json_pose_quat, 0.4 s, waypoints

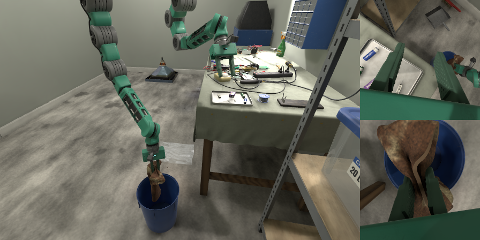R 414 -187 396, 30 -9 -95, -28 -96 0, 18. L 474 171 876, 59 -19 -79, -30 -95 1, 50. Base. Camera 1034 -395 1118, -74 43 -52, 50 86 -1
{"right": {"position": [0.414, -0.187, 0.396], "rotation": [0.024, 0.977, -0.142, 0.156], "gripper": 0.018}, "left": {"position": [0.474, 0.171, 0.876], "rotation": [0.053, 0.934, -0.145, 0.322], "gripper": 0.050}, "base": [0.000, 0.000, 0.000]}

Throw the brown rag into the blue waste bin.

{"right": {"position": [0.415, -0.188, 0.396], "rotation": [0.024, 0.976, -0.148, 0.156], "gripper": 0.074}}
